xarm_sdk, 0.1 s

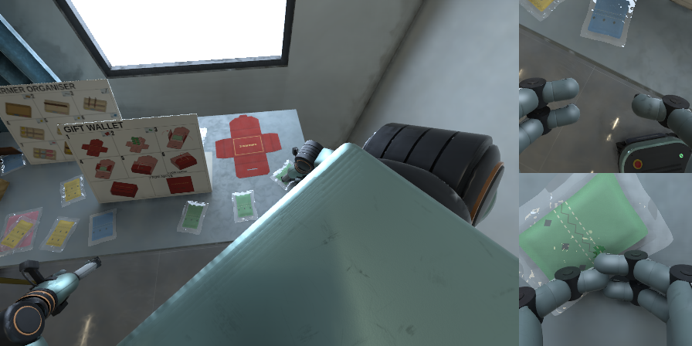R 314 -429 782, 18 -10 -98, -45 -89 1, 0, tips 0 -6 129, 12 0 130, -12 4 130. L 468 253 934, 56 -12 -82, -21 -98 0, 40, tips 0 29 130, 12 -28 131, -12 -28 131. Base. Camera 100 -46 1548, 37 -34 -86, -68 -74 0
right.set_servo_cartesian([313.8, -428.7, 782.4, 179.6, -12.0, -26.5])
right.set_gripper_position(0)
right.move_thumb(0.0, -6.0, 129.2)
right.move_index(11.5, 0.0, 130.3)
right.move_middle(-11.5, 4.0, 130.3)
left.set_servo_cartesian([467.6, 252.9, 934.3, -179.8, -35.1, -12.1])
left.set_gripper_position(269)
left.move_thumb(0.0, 29.2, 129.8)
left.move_index(11.5, -27.8, 130.5)
left.move_middle(-11.5, -27.8, 130.5)
base.move(0.0, 0.0, 0.0)

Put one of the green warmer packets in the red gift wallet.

right.set_servo_cartesian([315.0, -428.2, 788.0, 181.7, -12.0, -25.1])
right.move_thumb(0.0, 0.0, 125.7)
right.move_index(11.5, -4.9, 127.8)
right.move_middle(-11.5, -0.5, 127.7)
left.set_servo_cartesian([467.8, 252.8, 934.2, -179.8, -35.1, -12.1])
left.set_gripper_position(270)
left.move_thumb(0.0, 29.1, 129.8)
left.move_index(11.5, -28.3, 130.7)
left.move_middle(-11.5, -28.3, 130.7)
base.move(0.1, 0.2, 0.0)
